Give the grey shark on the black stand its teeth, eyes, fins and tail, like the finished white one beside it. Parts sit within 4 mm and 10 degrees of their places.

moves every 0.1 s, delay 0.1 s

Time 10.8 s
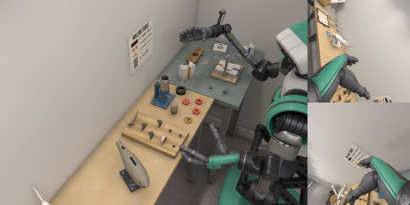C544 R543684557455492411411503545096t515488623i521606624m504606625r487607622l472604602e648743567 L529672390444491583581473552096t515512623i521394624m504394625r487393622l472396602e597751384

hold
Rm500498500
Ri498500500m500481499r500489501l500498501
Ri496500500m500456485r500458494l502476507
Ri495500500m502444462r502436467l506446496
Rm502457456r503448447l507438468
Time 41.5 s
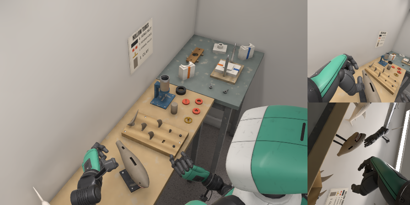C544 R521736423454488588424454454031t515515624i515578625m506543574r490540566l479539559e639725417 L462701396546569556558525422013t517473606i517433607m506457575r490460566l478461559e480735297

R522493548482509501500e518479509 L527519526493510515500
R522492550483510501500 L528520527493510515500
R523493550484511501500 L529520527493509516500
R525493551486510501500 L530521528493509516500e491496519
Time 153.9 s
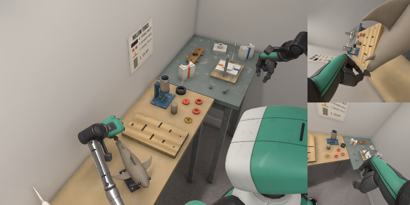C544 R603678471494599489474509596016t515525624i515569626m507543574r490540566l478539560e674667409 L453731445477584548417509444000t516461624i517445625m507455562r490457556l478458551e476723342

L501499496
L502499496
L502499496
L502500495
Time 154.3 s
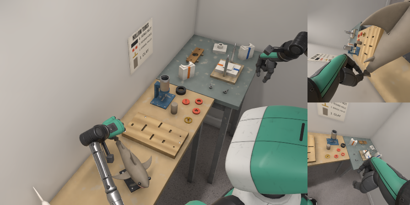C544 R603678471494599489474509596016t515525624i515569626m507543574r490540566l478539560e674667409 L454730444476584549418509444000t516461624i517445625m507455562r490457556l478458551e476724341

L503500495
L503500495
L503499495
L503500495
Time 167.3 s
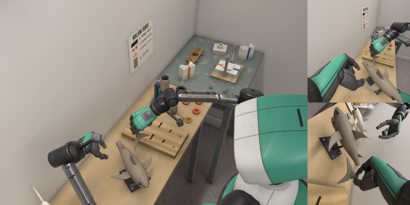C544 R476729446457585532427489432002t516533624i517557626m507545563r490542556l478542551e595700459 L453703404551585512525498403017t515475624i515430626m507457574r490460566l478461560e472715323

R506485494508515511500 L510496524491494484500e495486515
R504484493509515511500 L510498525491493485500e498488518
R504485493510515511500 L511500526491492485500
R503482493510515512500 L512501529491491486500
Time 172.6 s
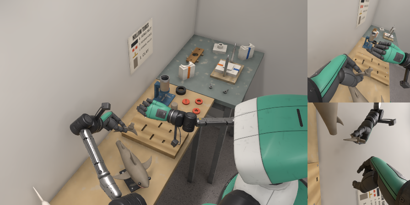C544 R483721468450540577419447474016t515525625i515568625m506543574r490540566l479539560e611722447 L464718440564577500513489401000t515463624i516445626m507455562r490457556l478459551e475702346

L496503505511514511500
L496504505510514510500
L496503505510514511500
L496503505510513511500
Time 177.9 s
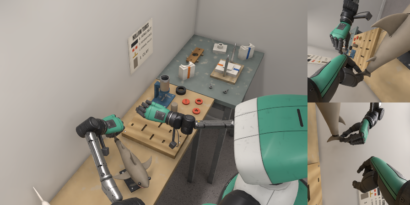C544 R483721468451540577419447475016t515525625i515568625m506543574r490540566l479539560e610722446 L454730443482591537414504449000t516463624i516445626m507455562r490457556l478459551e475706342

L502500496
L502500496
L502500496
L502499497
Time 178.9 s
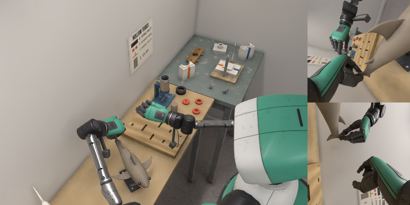C544 R483721468451540577419447475016t515525625i515568625m506543574r490540566l479539560e610722446 L455730441482591538414504449000t515463624i516444626m507455562r490457556l478459551e475707340

Lt500502500i500499500
Lt500502500i500498499
Lt500503500i500498499
Lt500507500i499492499m500501504r500501504l500500502
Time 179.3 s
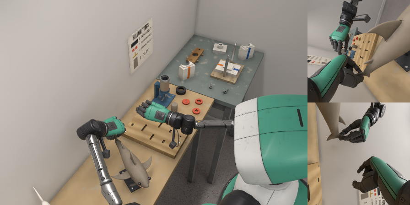C544 R483721468451540577419447475016t515525625i515568625m506543574r490540566l479539560e610722446 L455731440482591537414504449002t515465624i516442626m507455562r490457556l478459551e475707340

Lt500505500l500501503
Lt500504500i499495500m500501508r500502507l501502506
Lm499500505
Lm499499504r500500503l500500503
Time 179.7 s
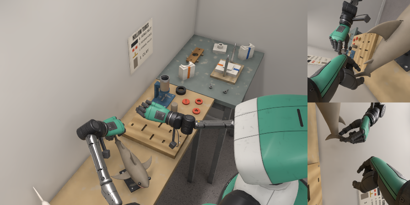C544 R483721468451540577419447475016t515525625i515568625m506543574r490540566l479539560e610722446 L455731440482591537414504449010t515471624i515435625m507456569r490459562l479460556e475707340

Lm500500502r500500502l500500502
Lm500500502r500500502l500500502
Lm500500502l501501502
Lm500500502r500500502
Lm500500502r500501501
L502495498
L503486494m500500501
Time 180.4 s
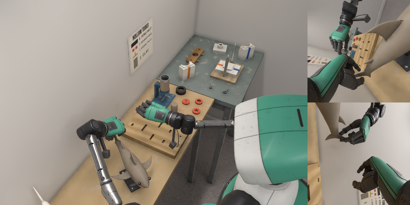C544 R483721468451540577419447475016t515525625i515568625m506543574r490540566l479539560e610722446 L455731440482591537414504449011t515471624i515435625m506456573r490460566l479461559e474707340

L504474491
L504462490500500499500
L504452491t500504500i500497500
L503444493500501498500
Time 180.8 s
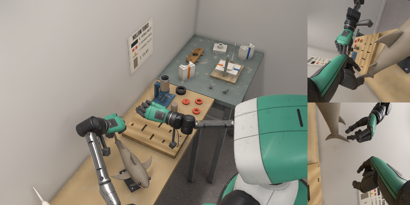C544 R483721468451540577419447475016t515525625i515568625m506543574r490540566l479539560e610722446 L457719437482591538414505449011t515471624i515435625m507456574r490460566l479461559e472704338

L503442494500501499500t500503500
L504443495500500501500
L504453495
L503465496499500501500
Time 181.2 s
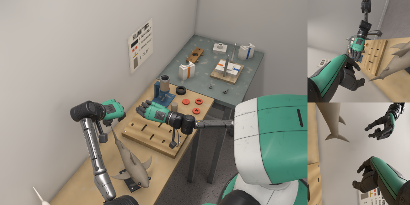C544 R483721468451540577419447475016t515525625i515568625m506543574r490540566l479539560e610722446 L458697435482591538414505449016t515475624i515432625m507456574r490460566l479461559e470695341

L501479497
L500491499500500501500
hold
L500500500
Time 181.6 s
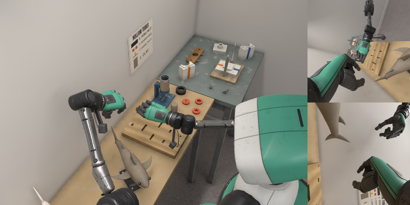C544 R483721468451540577419447475016t515525625i515568625m506543574r490540566l479539560e610722446 L458690434481591537414503449016t515475624i515432625m507456574r490460566l479461559e469692342

hold
hold
hold
hold
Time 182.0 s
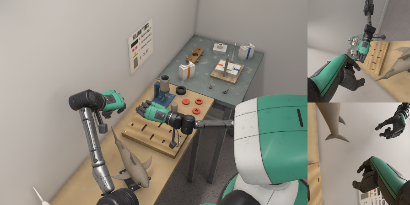C544 R483721468451540577419447475016t515525625i515568625m506543574r490540566l479539560e610722446 L458690434481591537414503449016t515475624i515432625m507456574r490460566l479461559e469691342

hold
hold
hold
hold
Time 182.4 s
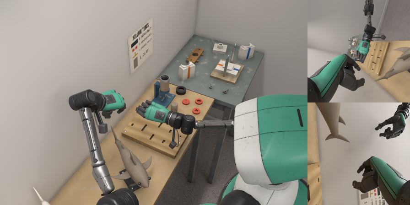C544 R483721468451540577419447475016t515525625i515568625m506543574r490540566l479539560e610722446 L458690434481591537414503449016t515475624i515432625m507456574r490460566l479461559e469691342

done
